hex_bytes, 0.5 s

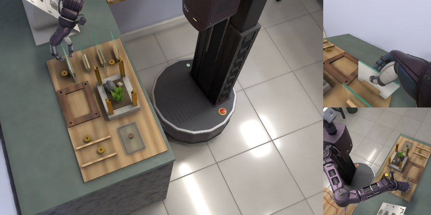R -337 1091 709, 19 88 -44, -84 -9 -53, 22, tips 13 22 104, 18 56 105, 3 57 106, -10 57 102, -23 59 92. Base. Camera 2066, 2 91 42, 100 -2 0

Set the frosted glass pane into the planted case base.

7DE7FB829800800800C138008298098007E68008007DA7FA8007E18007FF7DE7FF800800800
